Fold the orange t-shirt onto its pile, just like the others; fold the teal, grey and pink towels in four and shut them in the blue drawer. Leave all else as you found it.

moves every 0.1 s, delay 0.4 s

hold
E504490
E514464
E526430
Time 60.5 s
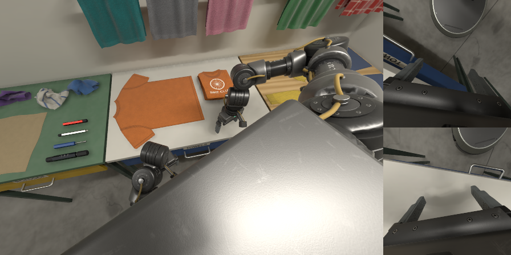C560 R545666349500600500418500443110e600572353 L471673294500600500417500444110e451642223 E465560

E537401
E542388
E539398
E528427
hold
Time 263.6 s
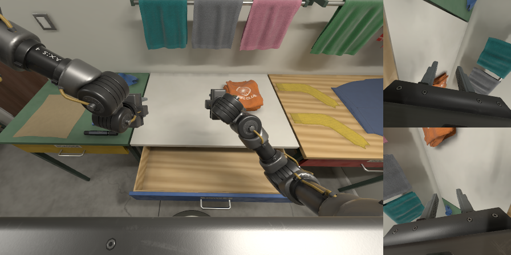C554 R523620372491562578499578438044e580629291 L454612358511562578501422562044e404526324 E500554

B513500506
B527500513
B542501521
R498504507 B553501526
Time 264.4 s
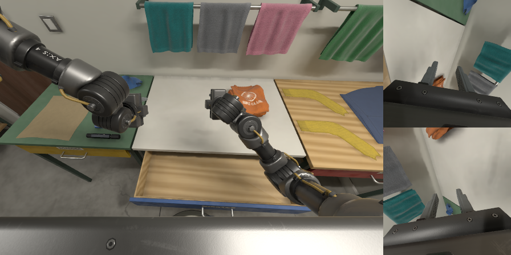C554 R522620373490562578499578438044e580629289 L454612358510561578501421562044e405526324 E500554

B540501518
R501498496 B526500511
hold
hold
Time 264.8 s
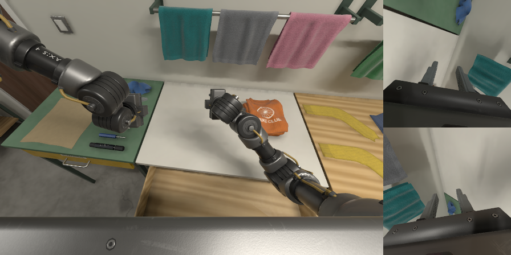C554 R522620372491562578500578437044e580628290 L454613358511562578501422562044e404525323 E500554

hold
hold
hold
hold
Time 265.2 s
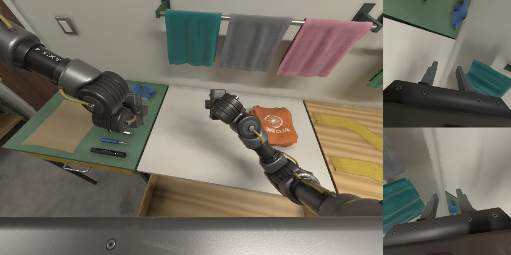C555 R522621372491563577500578437044e580628289 L454613357511562578501422563044e404525322 E500554

R500501502
hold
hold
hold
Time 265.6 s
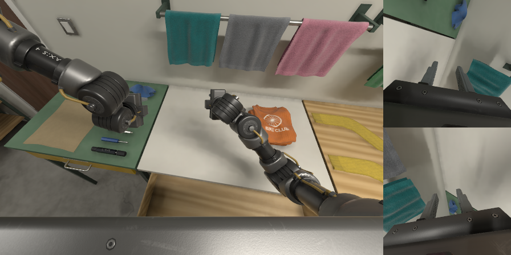C554 R522620372491562578499578438044e580629291 L454612358511562578501422562044e404526324 E500554

hold
R500478502 L503481508500501500500
R500456502500501501500 L506461513
R498442502 L508449517501502500500
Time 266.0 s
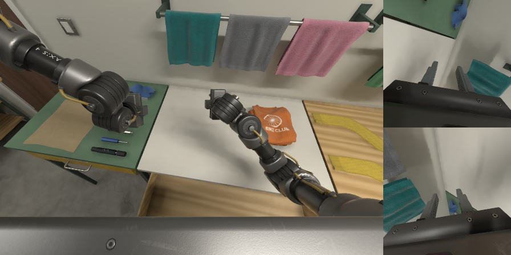C554 R522620372491562578499578438044e580629292 L454612358511562578501422562044e404526325 E500554

R498443503501502501500 L507451517500502500500
R499446507 L508454520500503501500e487474482
R500450510501502501500 L510457523e492477485
R500453512 L511459525501502500500e495481487
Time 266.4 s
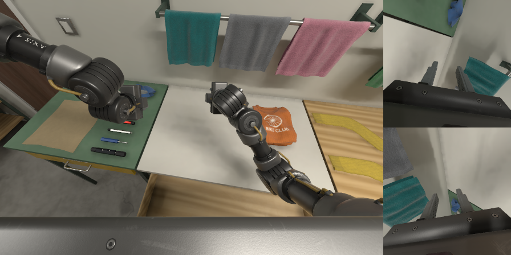C554 R522610373490562578498578437044e572629292 L455603361511562578501422562044e402521321 E500554

R500455512501502501500 L511461526501502500500e496485489
R500458513 L509463526501502500500e499487492
R499461514501502501500 L510466527500502500500
R499465516 L510469529500502500500
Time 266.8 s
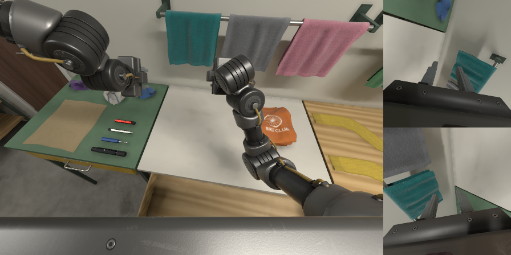C554 R522589376491561579496579438044e560621302 L459585369513562578504421562044e398510315 E500554

R499468517500502501500 L511472530500503500500
R500472519500502501500 L511474531
R500475519 L511477531501502501500
R499478520501501501500 L512481532501502501500e516498506
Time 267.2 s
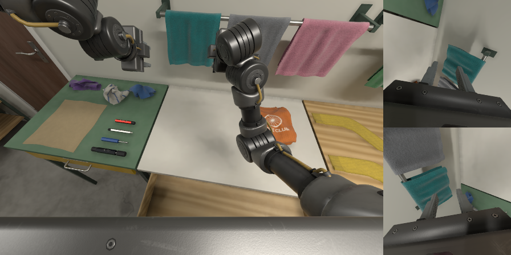C554 R522573381492561579494579439044e554609312 L463571380515561578506421561044e397505312 E500554

R500481521501501501500 L512484532501502500500e517499507
R500485522501502501500 L512487533501502500500
R500489523501501501500 L512489534501502500500
R500492527501501501500 L511492536
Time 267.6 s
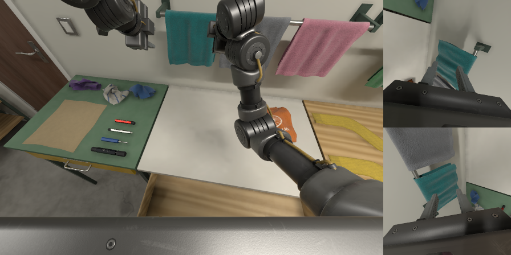C554 R521562388493561579492579439044e550598319 L467561392517561577508421561044e401503313 E500554

R500494532 L512493538
R501494540 L513495541
R502496545 L514496543
R502497550 L514497546
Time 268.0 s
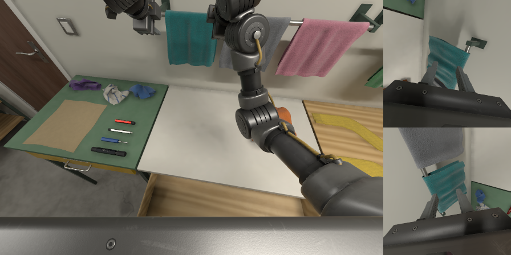C554 R521556397494560580490579440044e550591323 L472556406519561577510421560044e408504316 E500554

R502498549 L513498544
R501499533 L509499529
R500499514
hold
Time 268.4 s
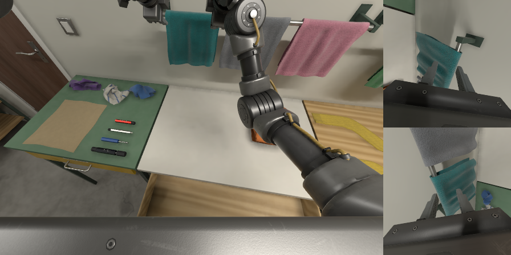C554 R522554414494560580490579440044e550582326 L477554422519561577510421560044e420508322 E500554

L498497497
hold
hold
hold
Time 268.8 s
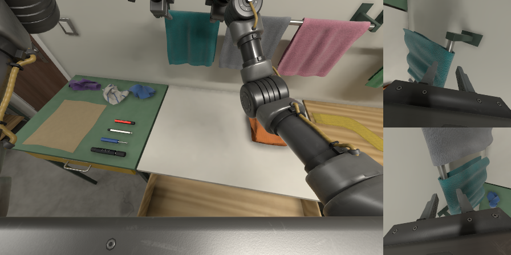C554 R522555425494560580489579440044e549573328 L480555432519561577510421560044e433514325 E500554

R502501502 L502502502
hold
hold
hold
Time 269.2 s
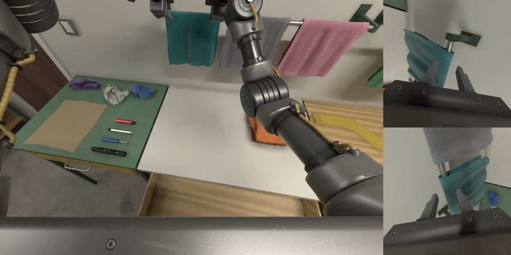C554 R522554425494559580490579440044e550574329 L480554432519560577510420560044e434514326 E500554

hold
hold
R502507511 L502507511
R504513521 L504513521
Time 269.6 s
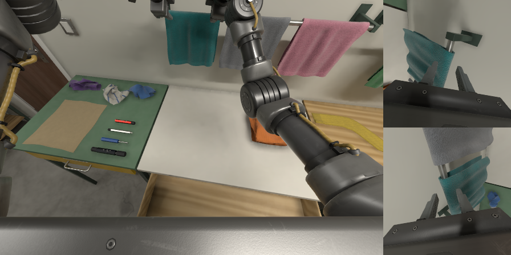C554 R522554425494559580489579440044e550574329 L480554432519561577510421560044e434514326 E500554

R505515523 L504516523
R504512518 L504512518
R502508511 L502509512
R500506507501500500496 L501506507500500500496
R500504503 L500503503
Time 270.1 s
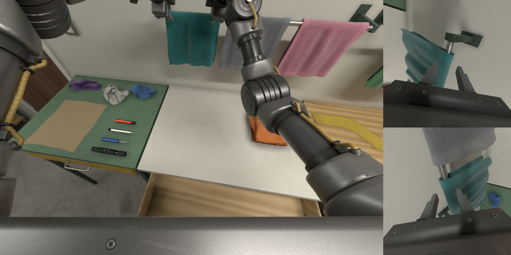C554 R522556428494559580490580440044e551572330 L481556435519560577510420560044e439518328 E500554

R500503501500500500500 L500502500
R500503499500500500496 L499503500501500500496
R499503498 L499503499
R499502498500500500496 L499502499500500500496
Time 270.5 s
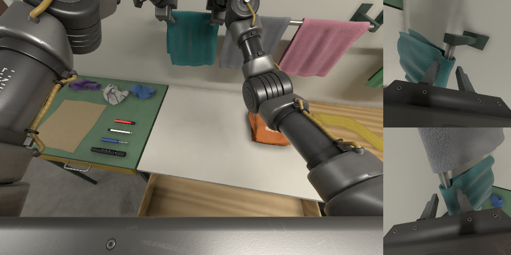C554 R523560434494560580489579440044e551570329 L482561441519561577510421560044e448525328 E500554

hold
R500499499500500500496 L500499499500500500496
R501500500
R500500500500500500496 L501500500500500500496
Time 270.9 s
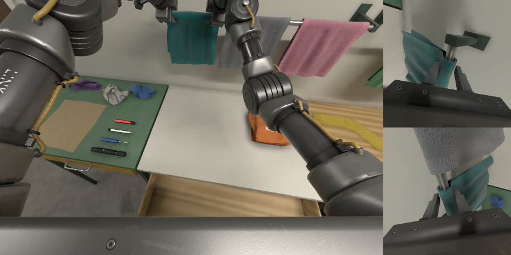C554 R524562434494559580489580440037e551571329 L482562442520560577510420560037e447525329 E500554

hold
R500500500500500500496 L500500500500500500496
hold
R500500500500500500496 L500500500500500500496
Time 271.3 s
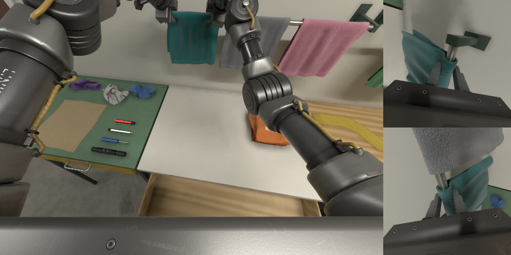C554 R523562434494559580489580440029e551572330 L482562441520560577510420560029e447525329 E500554

hold
R500500500500500500496 L500500500500500500496
hold
hold
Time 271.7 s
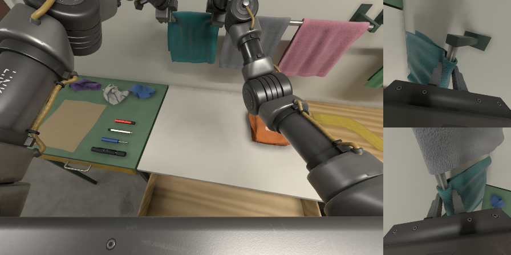C554 R524562434494559580489580440024e551571330 L482562441520561577510421560024e447525329 E500554

hold
hold
hold
hold
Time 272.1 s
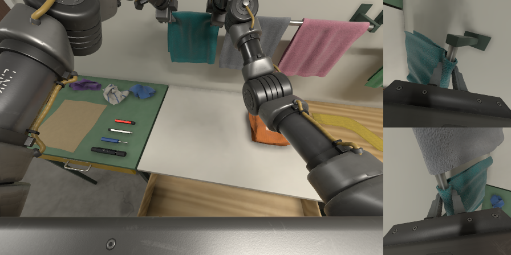C554 R524562434494559580489580441023e551572330 L482562441520561577510421560023e447525329 E500554

hold
hold
hold
R499499499 L499499499
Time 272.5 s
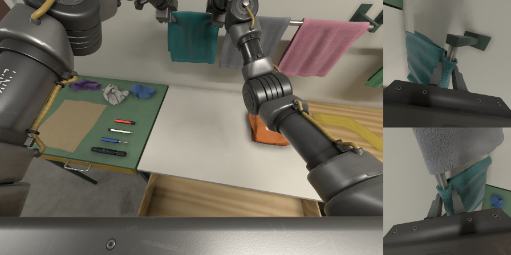C554 R524562434494559580489580441023e551572330 L482562441520561577510421560023e447525329 E500554

hold
hold
hold
R499498497 L499498498
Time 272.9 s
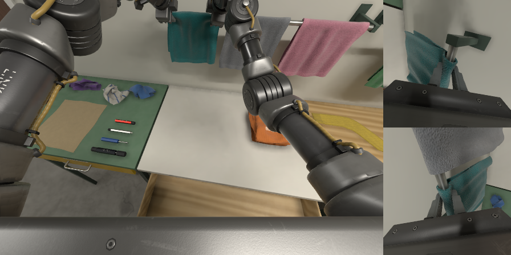C554 R524562434494559580489580441023e551572330 L482562441520561577510421560023e447525329 E500554

R499497495 L498497496
R498496494 L498496495
R498495493 L498495493
R498495493 L498494493
R498495493 L498494493
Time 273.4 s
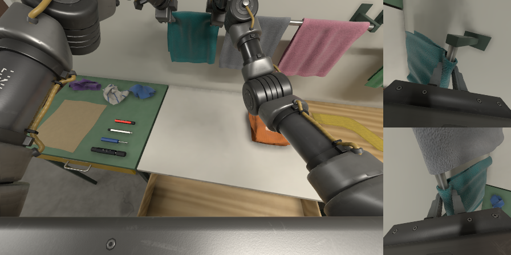C554 R523562434494559580489580440023e551572329 L482562441520561577510421560023e446525329 E500554

R499495493 L499495493
L499495494
R499496494 L499495494
R498495493 L499494493
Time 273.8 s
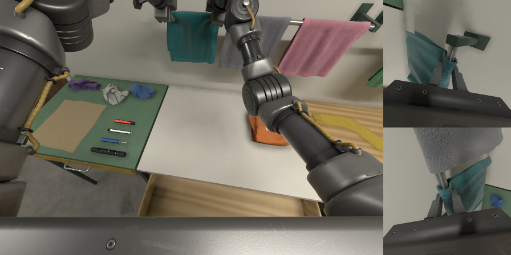C554 R523561433494559580489580440023e551572328 L481562440520561577510421560023e443523328 E500554

R498495492 L499494493
R498495492 L499494492
R499495492 L499494492
R499496493 L499495493
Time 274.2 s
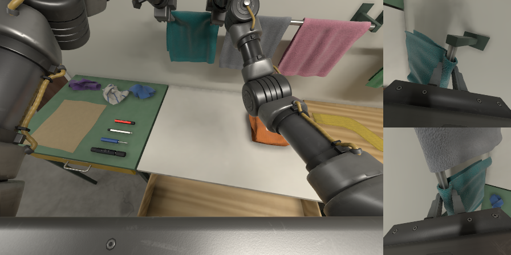C554 R523561432494559580489580440023e551572328 L481561439520561577510421560023e442522327 E500554

R499498496499500500496 L499497496500500500496
R500500500499500500496 L501500500500500500496
R501500501 L501500501e500494498
R500499499500500500496 L500499499500500500496e499494498
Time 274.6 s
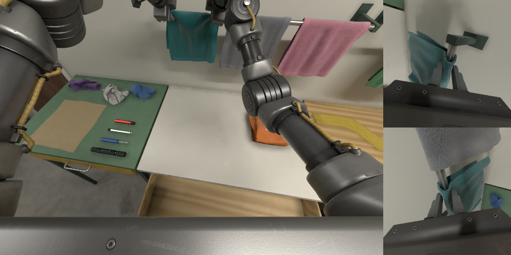C554 R523559431494559580489580441021e551573329 L481560438520561577510420560022e440521328 E500554

R500496496 L499497495
R499496495500500500497 L499497495500500500497
R499498497500500500497 L500497497
R499500499500500500497 L500499499500500500497
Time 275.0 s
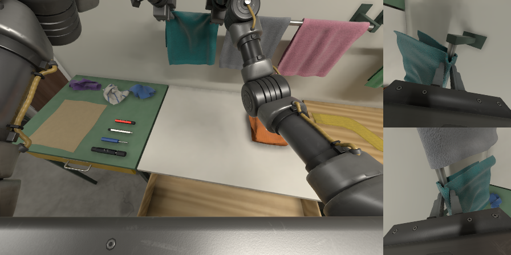C554 R523559430494560580489579440016e551573329 L481559437520560577510420560016e439519328 E500554

hold
R501499499500500500497
L500499499
hold
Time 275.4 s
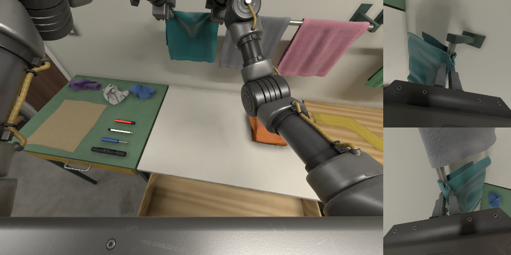C554 R522557429494560580489579440009e551573329 L480558436519560577510420560008e438517327 E500554

L500499500500500500506
L500499500
R500500500500500500506 L500499499
hold
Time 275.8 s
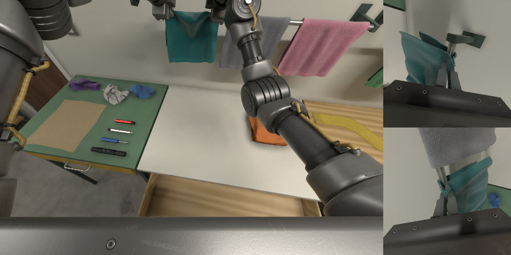C554 R522557428494560580489579440005e551573329 L480558436519560577510420560006e438517327 E500554

hold
hold
hold
L500500500
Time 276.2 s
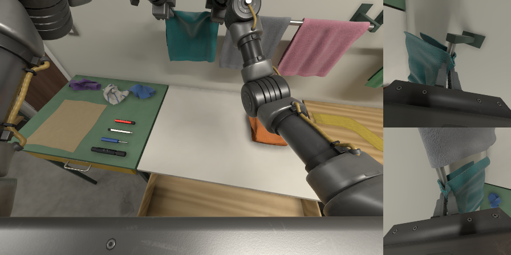C554 R522558428494560580489579440005e551573329 L481558436519560577510420560006e438517327 E500554

hold
hold
hold
hold
